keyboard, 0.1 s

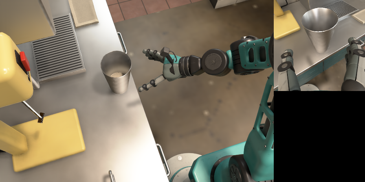R 29 760 398, -84 51 16, 19 0 98, 106, tips 0 -64 122, 19 62 123, 0 62 123, -19 62 123. Camera 924, 0 92 40, 100 0 0

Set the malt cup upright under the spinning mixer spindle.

> a2 f2 w1
